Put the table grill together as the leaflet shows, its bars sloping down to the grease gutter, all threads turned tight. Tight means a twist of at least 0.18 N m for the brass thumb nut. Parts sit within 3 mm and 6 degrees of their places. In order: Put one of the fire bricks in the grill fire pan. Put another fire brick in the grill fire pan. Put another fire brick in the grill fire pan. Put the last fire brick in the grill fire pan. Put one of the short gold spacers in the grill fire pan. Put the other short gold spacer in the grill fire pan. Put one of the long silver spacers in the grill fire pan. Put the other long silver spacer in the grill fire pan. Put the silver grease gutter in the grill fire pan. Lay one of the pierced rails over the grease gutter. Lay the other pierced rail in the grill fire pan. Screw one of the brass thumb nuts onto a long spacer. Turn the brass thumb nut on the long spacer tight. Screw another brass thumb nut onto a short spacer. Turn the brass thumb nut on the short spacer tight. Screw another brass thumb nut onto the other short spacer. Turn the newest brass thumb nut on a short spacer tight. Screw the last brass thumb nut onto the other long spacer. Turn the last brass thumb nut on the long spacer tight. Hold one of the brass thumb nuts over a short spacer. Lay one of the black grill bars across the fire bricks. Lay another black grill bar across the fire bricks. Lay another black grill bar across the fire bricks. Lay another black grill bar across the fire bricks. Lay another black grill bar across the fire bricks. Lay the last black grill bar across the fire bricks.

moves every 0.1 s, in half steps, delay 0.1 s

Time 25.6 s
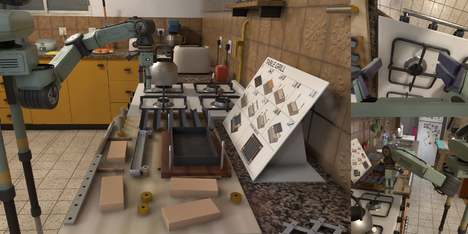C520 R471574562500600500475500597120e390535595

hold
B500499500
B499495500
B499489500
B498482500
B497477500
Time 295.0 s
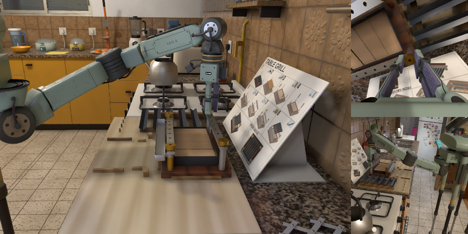C520 R530570475500600500554499584023e449541499

R500500500499628502500
R500500500500626500500e502506501
R500500500498628499500
R500500500498628499500e501506503
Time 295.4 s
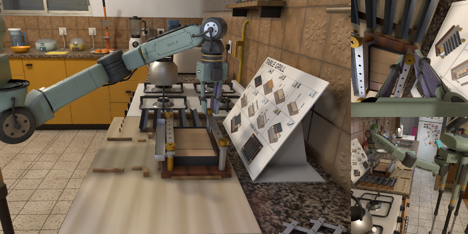C520 R530570475500600501600500509023e450543499

R500500500500626500500e496490500
R500500500500626500500e496486498
R500500500500628500500
R500500500500628500500e504506500
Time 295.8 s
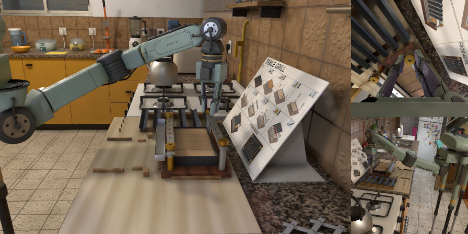C520 R530570475500600500569500428023e449542499

R500500500500618500500
R500500500500578500500
R500500500499524502510
R500500500499456502500e496492498
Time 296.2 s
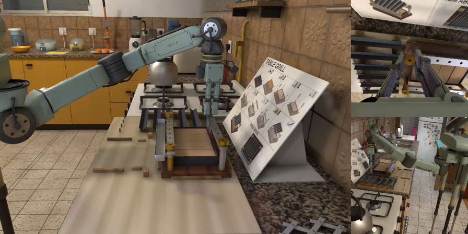C520 R530570475500600500509500400023e450544499

R500500500500404500500
R499500502501376498500e495486502
R500500500500370500500
R500500500500372500500e496490500
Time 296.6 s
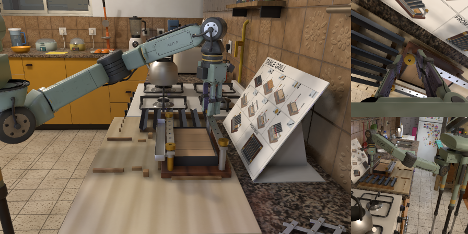C520 R530570475500600500568500426033e449541499

R499500497500372500500
R498500499500372500500e493486501
R500500500500374500500
R500500500500372500500e495484497
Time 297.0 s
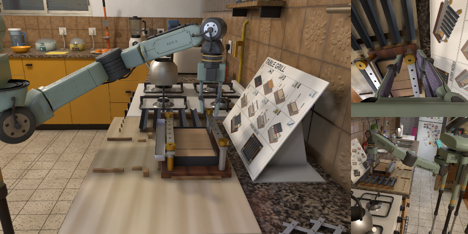C520 R530570475500600500600500508033e448539499

R500500500500372500500
R500498500500370500500e495484497
R500500500500372500500
R500500500500374500500e496484495
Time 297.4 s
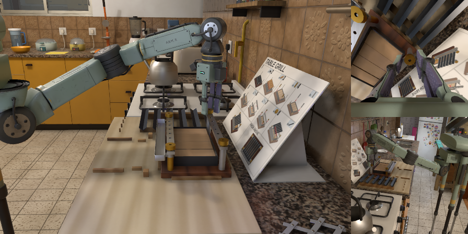C520 R530570475500600500556500583033e447537499

R500500500500374500500
R502498501500372500500e495480493
R502500501500372500500
R500500500500374500500e495480493
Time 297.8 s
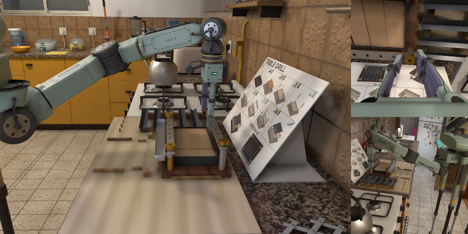C520 R530570475500600500469500595033e446533498

R500500500500374500500
R500498500500372500500
R500500500500372500500
R500502500500374500500
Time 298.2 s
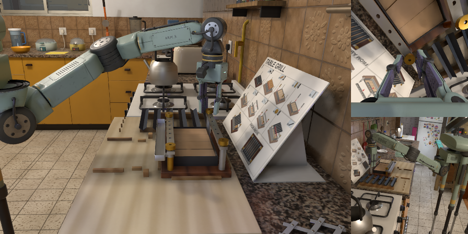C520 R530570475500600500407500537033e445531496

R500500500500370500500e503506504
R499498502500374500500
R501500503500380500483
R500500500500424500500
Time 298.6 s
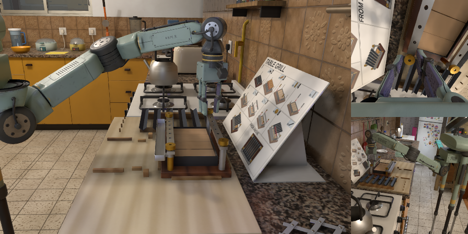C520 R530570475500600500413500450033e445531497

hold
R500500500
R499502502500500500500
hold
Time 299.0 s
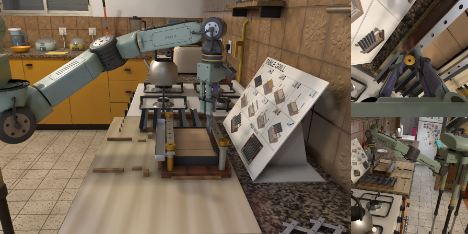C520 R530570475500600500428500431024e445531497

R499502502500508500492
R500502500500550500500
R500502500500596500500e505512503
R500502500500622500500
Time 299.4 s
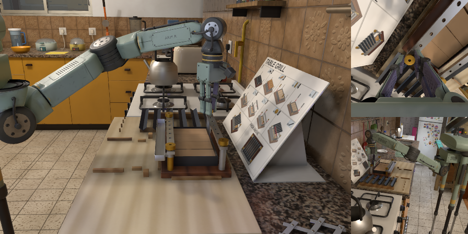C520 R530570475500600500414500448023e446532497

R500502500500628500500e504514505
R500502500500626500500
R500502500500626500500
R500502500500630500500e504516505
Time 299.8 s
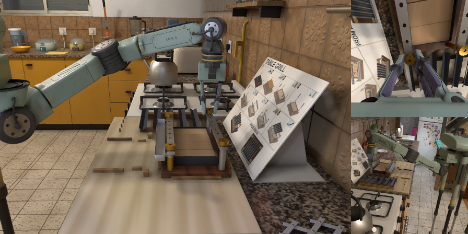C520 R530570475500600500406500534023e447536498

R500502500500630500500
R500502500500626500500e503512504
R500502500498628499500
R500502500498626499500e505512503
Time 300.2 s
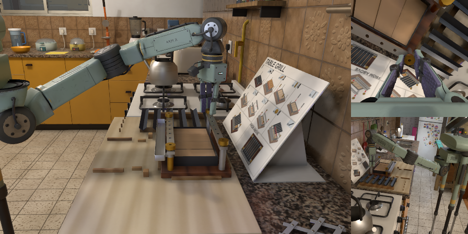C520 R530570475500600500468500595023e448538499

R500502500500628500500
R500502500500628500500e506510501
R500502500500628500500
R500502500500630500500e504508502
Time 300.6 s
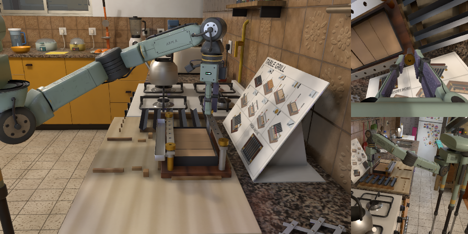C520 R530570475500600500554499584023e449541499

R500502500499626502500
R500502500499608502500
R500502500500586500500e504506500
R500502500500574500500
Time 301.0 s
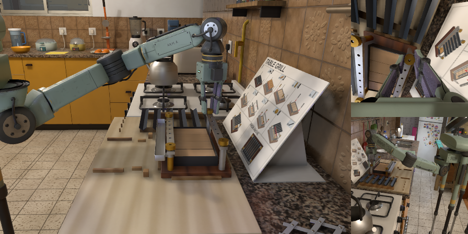C520 R530570475500600500598500519023e450543499

R500502500500574500500
R500502500499572502500e500504500
R499502497499572502500
R498502499500572500500e496484500
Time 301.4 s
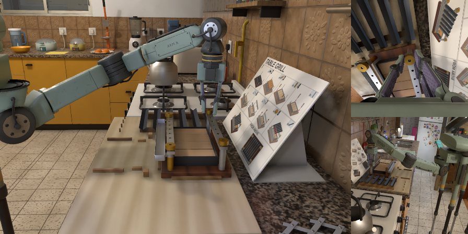C520 R530570475500600500595500469023e450543499

R498502499500576500500
R498502499500576500500e497494501
R498500499499572502500
R500500500500556500500
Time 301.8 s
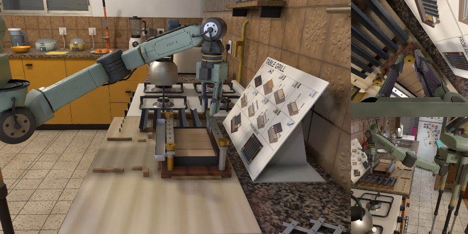C520 R530570475500600500568500427024e449542499

R500500500500538500500
R500500500500528500500
R500500500500526500500
R500500500500526500500e497498501
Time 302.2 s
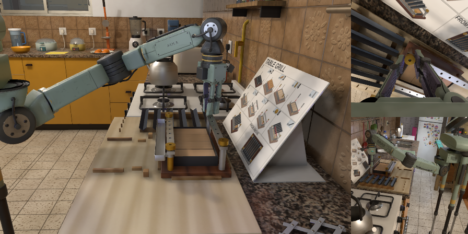C520 R530570475500600500546500411023e450543499

R500500500500528500500
R500500500500544500500
R500500500500560500500
R498500499499572502500e501502498
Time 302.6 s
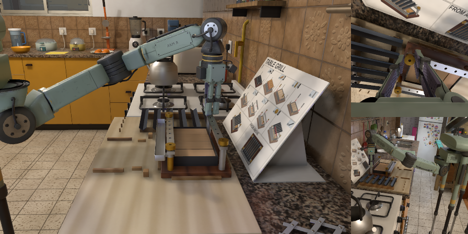C520 R530570475501600500522500403024e450544499

R497500501499568502500
R500500500500546500500
hold
R500500500500506500500
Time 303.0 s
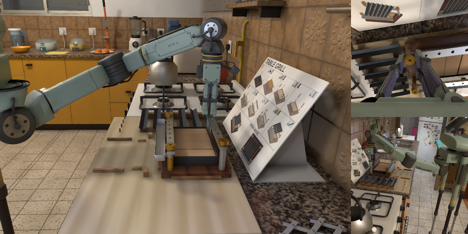C520 R530570475500600500485500401023e450544499

hold
hold
R500500500500500500510
hold
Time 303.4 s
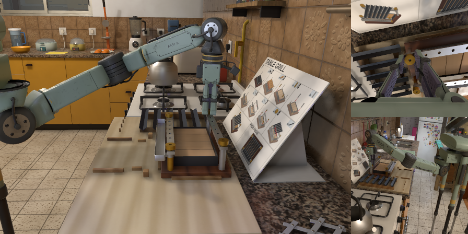C520 R530570475500600500484500401023e450544499

hold
hold
hold
hold
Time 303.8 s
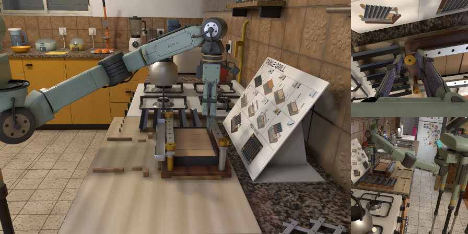C520 R530570475500600500484500401033e450544499

R500498500
R500482500
R496466500500496500500
R474458498500482500500
R449466498500466500500e464480529
R428480498500454500500e447484549
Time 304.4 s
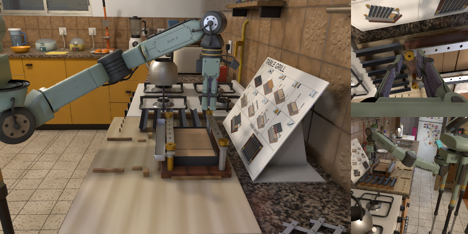C520 R527564475500600500492500400033e447540501

R420492498500446500500e434478553
R418502497500444500500e426472551
R415510498499442502500e426476547
R420518498499446502500e432488543
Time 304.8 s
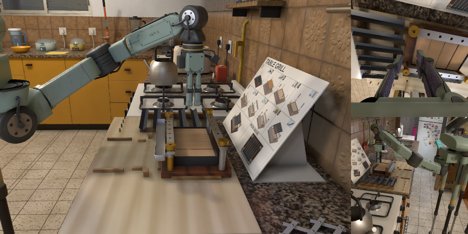C520 R511563474501600501529501404033e433535511

R427526498499450502500e439498538
R446532499499464502500e456506529
R467536498498478504500e474512520
R488536498496490503500e489514512
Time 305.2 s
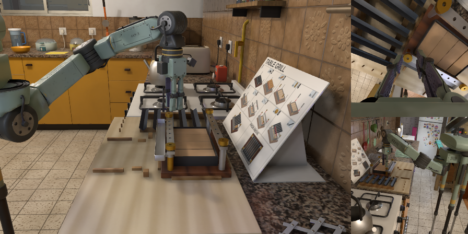C520 R498568474501600501556500417033e423536518

R496532498499496502483
R499520502
hold
R500500500
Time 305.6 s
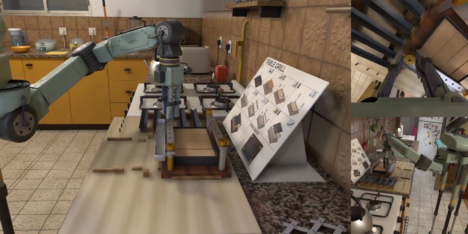C520 R497573474500600501559501419024e423538519

hold
hold
R500500500498500499492
hold
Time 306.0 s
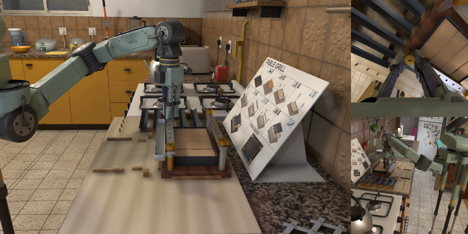C520 R497573474500600500559500419023e423538519

R500500500500504500500
R500500500500522500500
R500500500500542500500
R500500500500552500500e507516504
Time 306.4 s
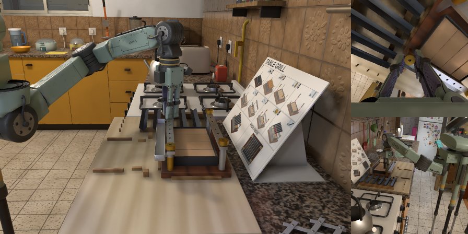C520 R497573474500600500551500414024e424540519

R500500500500552500500
R500500500500536500500
hold
hold
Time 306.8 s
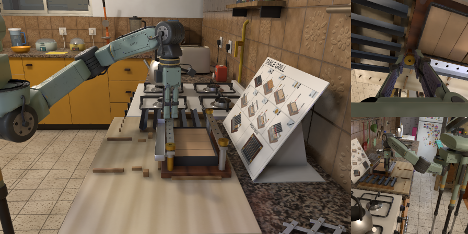C520 R497573474500600500524500403023e425542519

hold
R498500499500524500500e502504501
R498500499500544500500e498496499
R497500501500536500500
